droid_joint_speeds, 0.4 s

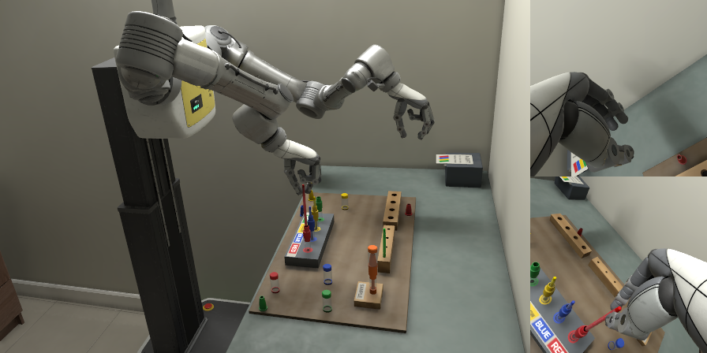R joints 104 79 -120 131 -133 37 -105, 489 -247 223, 0 0 -100, 94 34 0, 0, tips 17 38 134, 17 59 136, 7 47 79, -11 43 69. L joints 53 17 -35 92 19 -96 49, 740 61 257, 0 0 -100, -100 0 0, 30, tips 15 -28 134, 26 -73 135, 7 -74 135, -11 -44 71. Torso joints 851. Camera 770 -1354 793, -29 86 -42, 95 28 -10

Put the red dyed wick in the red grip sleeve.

[-0.07, -0.02, 0.03, 0.00, -0.07, 0.02, 0.06, 1.00, 0.000, 0.000, 0.000, 0.000, 0.000, 0.000, 0.000, 0.000, 0.000, 0.000, 0.000, 0.000, 0.00, 0.00, 0.00, 0.00, 0.00, 0.00, 0.00, 0.72, 0.000, 0.000, 0.000, 0.000, 0.000, 0.000, 0.000, 0.000, 0.000, 0.000, 0.000, 0.000, 0.000]
